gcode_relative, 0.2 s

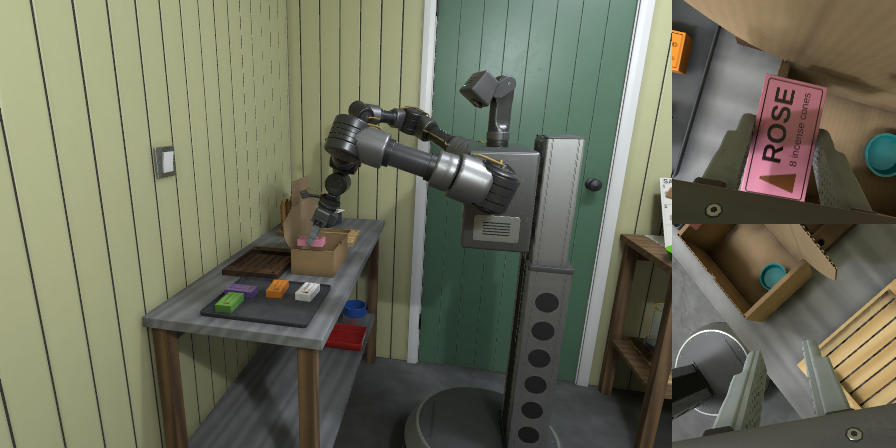R 597 -218 276, 7 44 -90, 90 -42 -14, 30. L 602 95 124, 42 5 -91, 11 -99 0, 44. Base. Camera 148 1344 522, 28 -93 -25, -96 -29 0

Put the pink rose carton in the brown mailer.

T2 G91 G1 X-1.4 Y-38.0 Z-0.3 A0.1 B0.1 C-2.1 S38.9
